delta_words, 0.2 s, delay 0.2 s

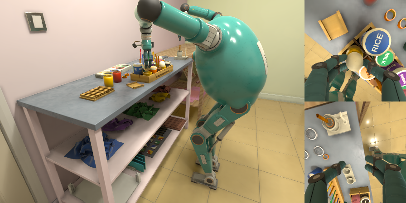R 268 124 1561, 1 100 1, 79 0 -61, 46, tips 0 -32 146, 12 31 147, -12 31 147. L -39 226 1036, -2 100 1, -23 -1 97, 35, tips 0 26 145, 12 -26 146, -12 -25 146. Base. Camera 1167, -1 41 91, 100 3 0

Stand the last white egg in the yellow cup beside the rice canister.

R right 0 open 1t500500500i500500500m500500500 L right 1 down 23 tipaway 0 close 14t500493498i500506499m500505499
